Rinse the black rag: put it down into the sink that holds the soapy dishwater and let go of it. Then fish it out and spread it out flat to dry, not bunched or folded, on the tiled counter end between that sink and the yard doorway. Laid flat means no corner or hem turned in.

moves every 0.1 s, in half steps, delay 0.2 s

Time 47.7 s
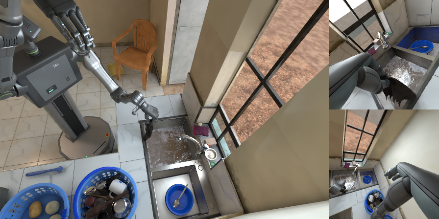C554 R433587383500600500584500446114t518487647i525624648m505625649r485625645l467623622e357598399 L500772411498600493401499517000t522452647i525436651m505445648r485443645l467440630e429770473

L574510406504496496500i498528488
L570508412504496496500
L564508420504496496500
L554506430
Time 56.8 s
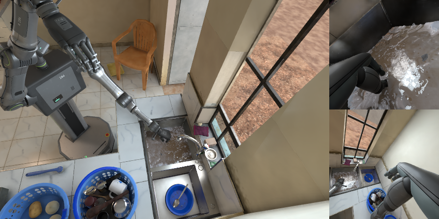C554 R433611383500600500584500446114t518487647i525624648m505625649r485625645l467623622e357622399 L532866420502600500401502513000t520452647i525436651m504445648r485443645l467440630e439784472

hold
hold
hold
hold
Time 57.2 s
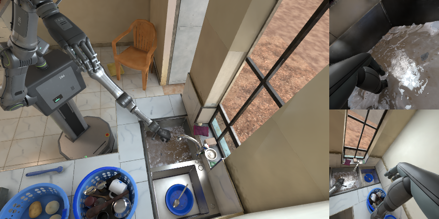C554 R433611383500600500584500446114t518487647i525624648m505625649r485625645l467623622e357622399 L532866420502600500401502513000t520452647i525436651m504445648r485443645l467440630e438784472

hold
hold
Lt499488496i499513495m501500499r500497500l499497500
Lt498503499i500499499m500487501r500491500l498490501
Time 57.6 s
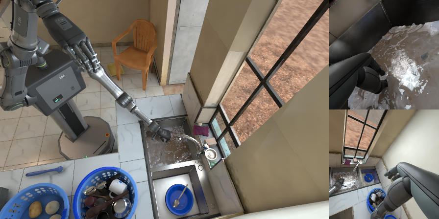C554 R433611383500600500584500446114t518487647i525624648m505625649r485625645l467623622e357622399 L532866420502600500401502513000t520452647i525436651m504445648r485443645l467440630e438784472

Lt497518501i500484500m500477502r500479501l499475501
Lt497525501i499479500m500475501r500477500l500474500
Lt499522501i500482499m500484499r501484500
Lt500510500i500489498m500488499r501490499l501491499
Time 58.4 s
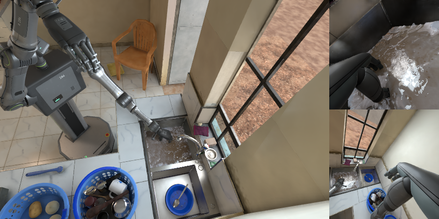C554 R433611383500600500584500446114t518487647i525624648m505625649r485625645l467623622e357622399 L532866420502600500401502513046t518477648i525413649m505413649r485413645l467409630e438784472

L496488502
L496476502
L496460502
L496444500
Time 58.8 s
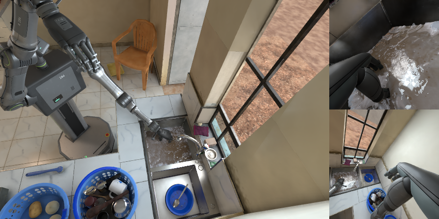C554 R433611383500600500584500446114t518487647i525624648m505625649r485625645l467623622e357622399 L532866420501600500401501513046t518477648i525413649m505413649r485412645l467409630e438785472

L496434500
L496430500
L496434500
L496446500
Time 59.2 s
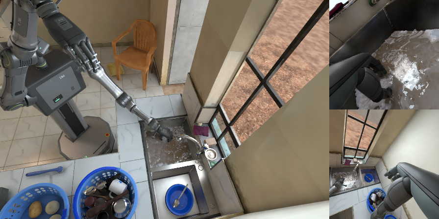C554 R433611383500600500584500446114t518487647i525624648m505625649r485625645l467623622e357622399 L532857420502600500401502513046t518477648i525413649m505413649r485412645l467409630e437788476

L496464500
L498478500
hold
hold
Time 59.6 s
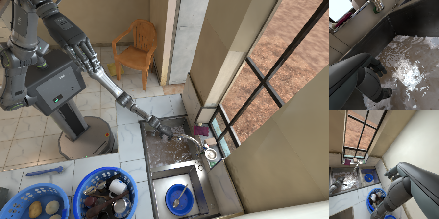C554 R433611383500600500584500446114t518487647i525624648m505625649r485625645l467623622e357622399 L532849420502600500401502513046t518477648i525413649m505413649r485412645l467409630e436789478

hold
hold
hold
hold
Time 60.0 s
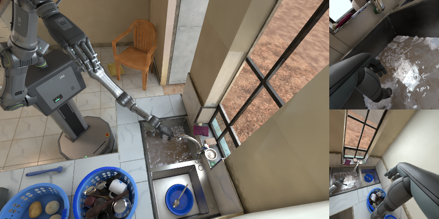C554 R433611383500600500584500446114t518487647i525624648m505625649r485625645l467623622e357622399 L532849420502600500401502513046t518477648i525413649m505413649r485412645l467409630e437789478

L498498498
hold
hold
hold
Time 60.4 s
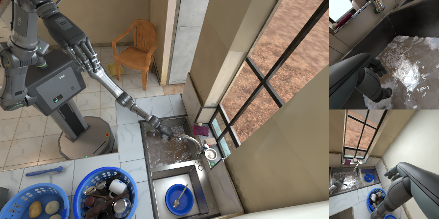C554 R433611383500600500584500446114t518487647i525624648m505625649r485625645l467623622e357622399 L532849420502600500401502513046t518477648i525413649m505413649r485412645l467409630e437789478

hold
hold
hold
hold
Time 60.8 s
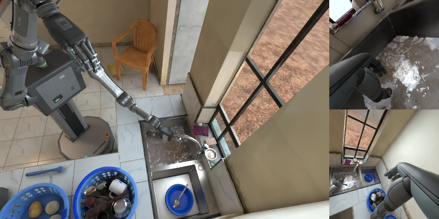C554 R433611383500600500584500446114t518487647i525624648m505625649r485625645l467623622e357622399 L532849420502600500401502513046t518477648i525413649m505413649r485412645l467409630e437789477

hold
L498512500t500502500i500497500m500497500r500497500l500498500
L498528498t500503500l500497500
L496546496m500497500
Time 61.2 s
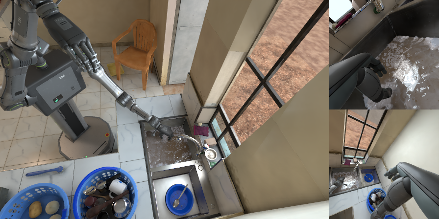C554 R433611383500600500584500446114t518487647i525624648m505625649r485625645l467623622e357622399 L532849420502600500401502513046t518477648i525413649m505413649r485412645l467409630e437789477

L496556496
L496562496
L498560496
L496552496
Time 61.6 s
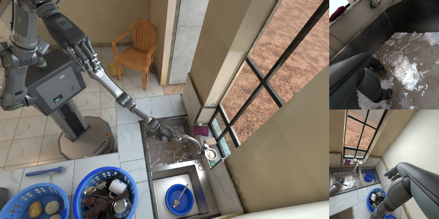C554 R433611383500600500584500446114t518487647i525624648m505625649r485625645l467623622e357622399 L532857419501600500401501513052t518479648i525410649m505409649r485409645l467406630e437788475

L494542498
L496524498
hold
hold
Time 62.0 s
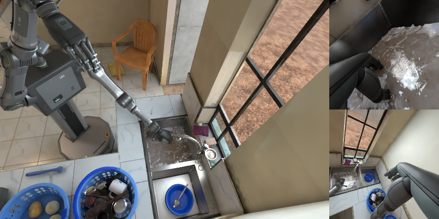C554 R433611383500600500584500446114t518487647i525624648m505625649r485625645l467623622e357622399 L532866419501600500401501513052t518479648i525410649m505409649r485409645l467406630e439783471

hold
L494496502
hold
hold
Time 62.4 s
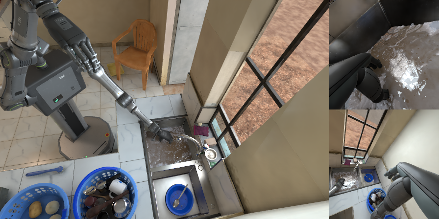C554 R433611383500600500584500446114t518487647i525624648m505625649r485625645l467623622e357622399 L532867418502600500401502513052t518479648i525410649m505409649r485409645l467406630e440781469

hold
L494494502
L494496502
L494500502
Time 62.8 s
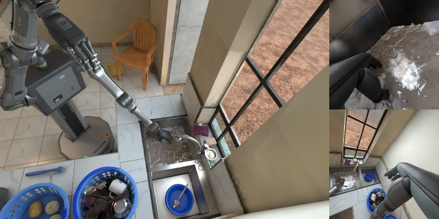C554 R433611383500600500584500446114t518487647i525624648m505625649r485625645l467623622e357622399 L532868418502600500401502513052t518479648i525410649m505409649r485409645l467406630e440781469

L494504502
L494504502
L494504502
L492506504
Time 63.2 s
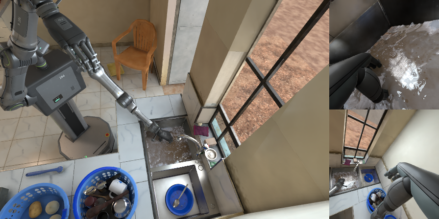C554 R433611383500600500584500446114t518487647i525624648m505625649r485625645l467623622e357622399 L532868418502600500401502513052t518479648i525410649m505409649r485409645l467406630e440780468

Li501498500
L490504504i501497500
Li501496501
hold
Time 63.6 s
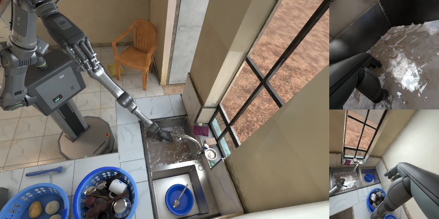C554 R433611383500600500584500446114t518487647i525624648m505625649r485625645l467623622e357622399 L533868418503600499401503513051t518480648i525412649m505409649r485409645l467406630e442776466

Li501496501
Li501495501
Lt501499500i501494501
Lt500498500i500499501m500502500r500502500l500501500
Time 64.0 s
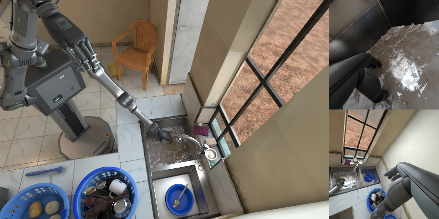C554 R433611383500600500584500446114t518487647i525624648m505625649r485625645l467623622e357622399 L533868418503600499401503513052t518480648i525412649m505409649r485409645l467406630e442775465

Lt500494500i500504500m500505500r500506500l500504500
Lt500491500i500508500m500509500r500509500l500508500
Lt500489500i500510500m500510500l500510500
Lt500497500i500503500m500501500r500505500l500506500
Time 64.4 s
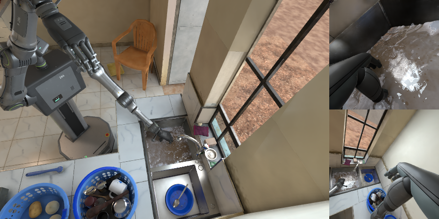C554 R433611383500600500584500446114t518487647i525624648m505625649r485625645l467623622e357622399 L533868418503600499401503513046t518477648i525413649m505413649r485413645l467409630e442775465

Lt501486497i500510498m500503499r500505500l500506500
L486504508t503474492i500517496m500507498r500506500l500505500
Lt504466487i499522494m501511496
Lt503475490i499516495m501510497r500504500l500504500
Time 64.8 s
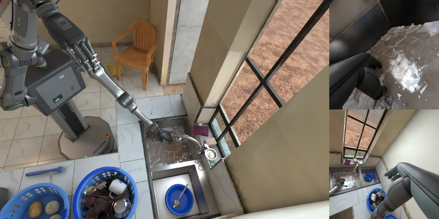C554 R433611383500600500584500446114t518487647i525624648m505625649r485625645l467623622e357622399 L533868418503600499401503513027t518464647i525419649m505419649r485421645l467418630e442775465

Lt501486494i500510497m500507498r500504500l500504500
L490498504t502486495i500511497r500504500l500504500
Lt502485494i500513496m500504500r500504500l500504500
L490500504t501484493i499515496m500504500r500504500l500504500
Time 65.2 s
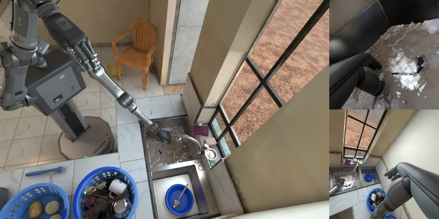C554 R433611383500600500584500446114t518487647i525624648m505625649r485625645l467623622e357622399 L533869418502600500401502513000t520446641i525430647m505430646r485426645l467424630e442776465

L490502504t501483492i499516495m500505499r500504500l500504500
Lm500505499l500503500
Lt502481491i499517494r500503500l500503500
Lm500503499
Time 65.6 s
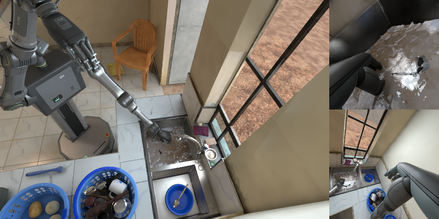C554 R433611383500600500584500446114t518487647i525624648m505625649r485625645l467623622e357622399 L533869418502600499401502513000t520446642i525430648m505434646r485431645l467429630e443774464

Lt502480491i499518494m500503499r500502500l500502500
Ll500502500
Lt502479490m500504499r500502500
Lt502478490i500519493l500502500
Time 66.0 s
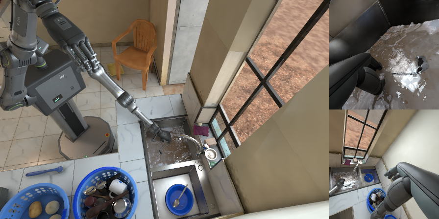C554 R433611383500600500584500446114t518487647i525624648m505625649r485625645l467623622e357622399 L533869418502600499401502513000t520446643i524431648m505436646r485434645l467431630e443773464

Lm501504499
Li499520493m501504499r500501500
Lt502478489r500501500l500501500
Lt502477489i499521492m500505498r500502500l500501500
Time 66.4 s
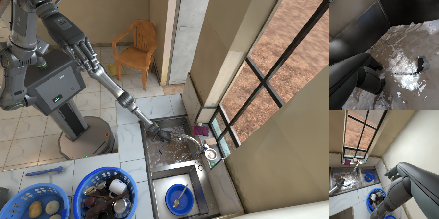C554 R433611383500600500584500446114t518487647i525624648m505625649r485625645l467623622e357622399 L533869418502600499401502513000t520446644i525430649m505437646r485436645l467434630e443773464

Ll500502500
Lt502476488
Li498521492
Lm500504498
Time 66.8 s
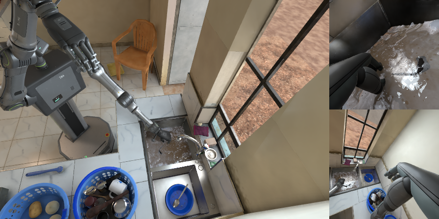C554 R433611383500600500584500446114t518487647i525624648m505625649r485625645l467623622e357622399 L533869418502600499401503513000t521446644i526431649m505438646r485438645l467435630e443773464

Lr500501500
Lt502475488
Li498522491m501504498
Ll500501500
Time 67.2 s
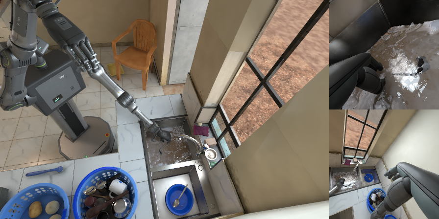C554 R433611383500600500584500446114t518487647i525624648m505625649r485625645l467623622e357622399 L533869418503600499401503513000t520446644i526431649m505439646r485438645l467436630e443773464

L496496502500500500500m501505498
L494490502e490526516
Re506506494 L492482504502500502500e480550532
L488474506r500501500
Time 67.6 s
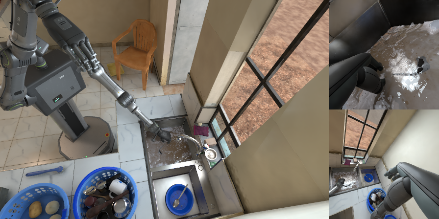C554 R433611383500600500584500446114t518487647i525624648m505625649r485625645l467623622e357622399 L533869418503600499401503513000t521446644i526431650m505438647r485439645l468437630e443773464

L486458504
L486438504
L490422502t502475487
L492410502
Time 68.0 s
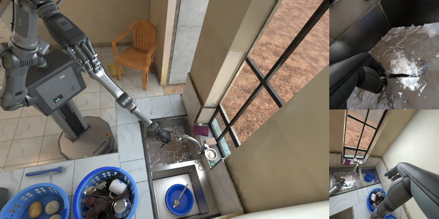C554 R433611383500600500584500446114t518487647i525624648m505625649r485625645l467623622e357622398 L532865418502600500401502513000t521446644i526430650m505438647r485439645l468437630e439783470

L494402502
L494398502500500502500
L492394502
L492390502
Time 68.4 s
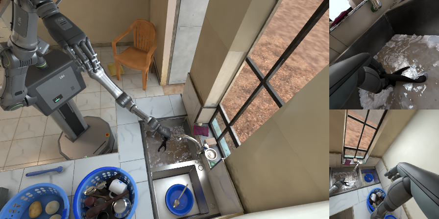C554 R433611383500600500584500446114t518487647i525624648m505625649r485625645l467623622e357622399 L531850419502600500401502513000t521446644i526430650m505438647r485440645l468437630e436789476

L490386504
L490378506
L488372506502502502500
L488368508
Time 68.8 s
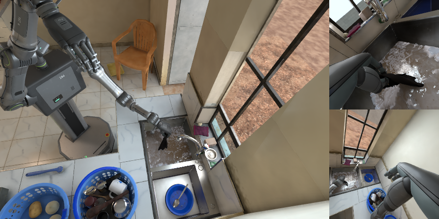C554 R433611383500600500584500446114t518487647i525624648m505625649r485625645l467623622e357622399 L530833419502600500401502513000t521446644i526430650m505438647r485440645l468437630e437790478

L488366510
L486366510500502500500
L486366510
L486364510500502500500
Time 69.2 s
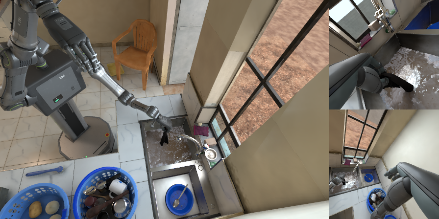C554 R433611383500600500584500446114t518487647i525624648m505625649r485625645l467623622e357622399 L528812421501600500401501514000t521446644i526430650m505438647r485440645l468437630e440787480

L486364510
L486364510502502502500
L486366510502504502500
L486370510
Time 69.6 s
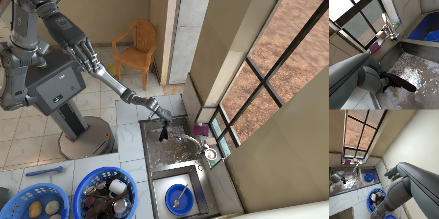C554 R433611383500600500584500446114t518487647i525624648m505625649r485625645l467623622e357622399 L526790423502600500401502515000t521446644i526430650m505438647r485440645l468437630e446780480

L488378510
L488400508
L492426504
L494456502
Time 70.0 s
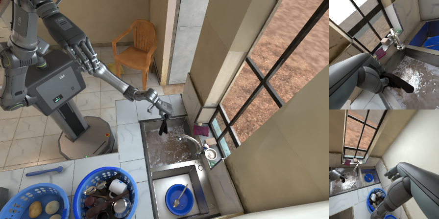C554 R433611383500600500584500446114t518487647i525624648m505625649r485625645l467623622e357622399 L524770425501600500401501516000t521446644i526430650m505438647r485440645l468437630e453770480

hold
hold
hold
hold
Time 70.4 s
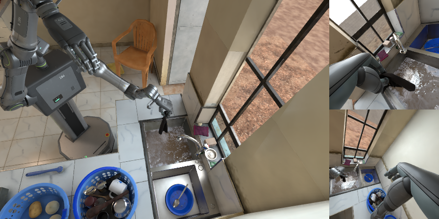C554 R433611383500600500584500446114t518487647i525624648m505625649r485625645l467623622e357622399 L523763425501600501401501516000t521446644i526430650m505438647r485440645l468437630e456765479

hold
hold
hold
hold
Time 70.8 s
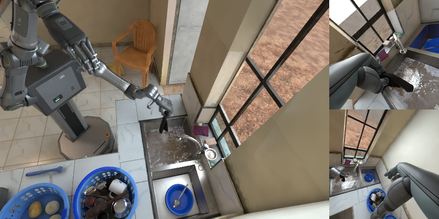C554 R433611383500600500584500446114t518487647i525624648m505625649r485625645l467623622e357622399 L523763425501600501401501516000t521446644i526430650m505438647r485440645l468437630e456765479

hold
hold
hold
hold
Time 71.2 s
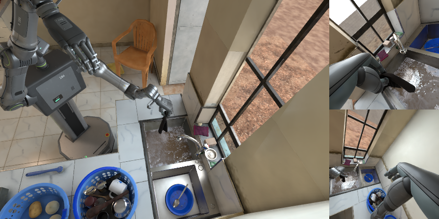C554 R433611383500600500584500446114t518487647i525624648m505625649r485625645l467623622e357622399 L523763425501600501401501516000t521446644i526430650m505438647r485440645l468437630e456765479

hold
hold
hold
hold
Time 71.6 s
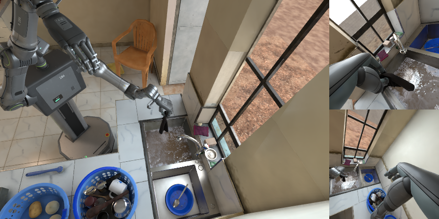C554 R433611383500600500584500446114t518487647i525624648m505625649r485625645l467623622e357622399 L523763425501600501401501516000t521446644i526430650m505438647r485440645l468437630e456765479

hold
hold
hold
hold
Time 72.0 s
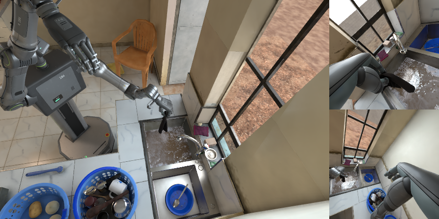C554 R433611383500600500584500446114t518487647i525624648m505625649r485625645l467623622e357622399 L523763425501600501401501516000t521446644i526430650m505438647r485440645l468437630e456765479

hold
hold
hold
hold
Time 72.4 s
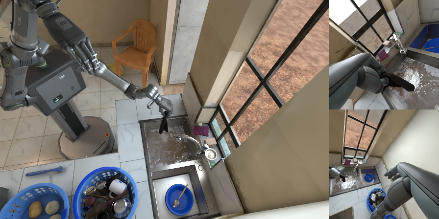C554 R433611383500600500584500446114t518487647i525624648m505625649r485625645l467623622e357622399 L523763425501600501401501516000t521446644i526430650m505438647r485440645l468437630e456765479

hold
hold
hold
hold
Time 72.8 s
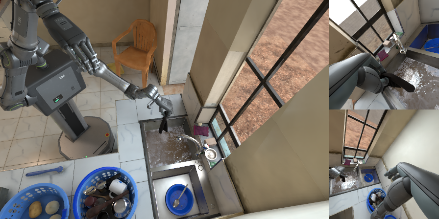C554 R433611383500600500584500446114t518487647i525624648m505625649r485625645l467623622e357622399 L523763425501600501401501516000t521446644i526430650m505438647r485440645l468437630e456765479

hold
hold
hold
hold
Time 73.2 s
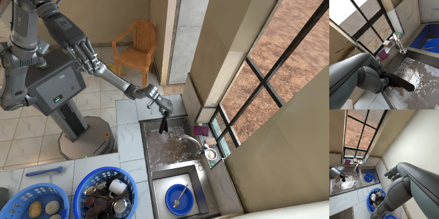C554 R433611383500600500584500446114t518487647i525624648m505625649r485625645l467623622e357622399 L523763425501600501401501516000t521446644i526430650m505438647r485440645l468437630e456765479

hold
hold
hold
hold
